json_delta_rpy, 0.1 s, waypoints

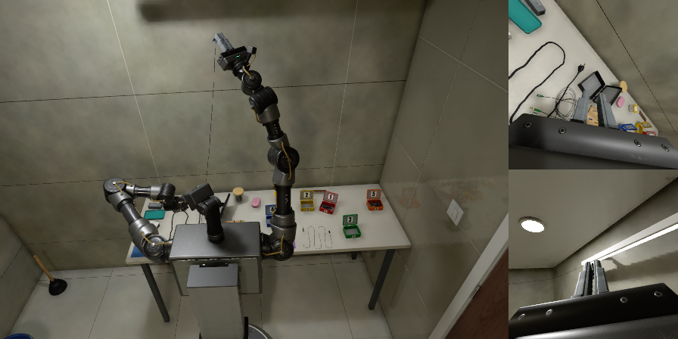R 424 -55 1988, 58 52 63, 67 -74 0, 5. L 530 233 1067, 73 -15 -67, 32 -79 52, 16. Base. Camera -797 -180 2318, 79 1 -61, -1 -100 -4

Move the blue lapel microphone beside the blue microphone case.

{"right": {"position": {"x": 0.7, "y": -1.3, "z": -0.2}, "grip": 0.00}, "left": {"position": {"x": 0.7, "y": -2.0, "z": 0.4}, "rotation": {"roll": 0.2, "pitch": 0.2, "yaw": -0.1}}, "base": {"forward": -0.8, "left": 0.0, "turn_left": 1.1}}
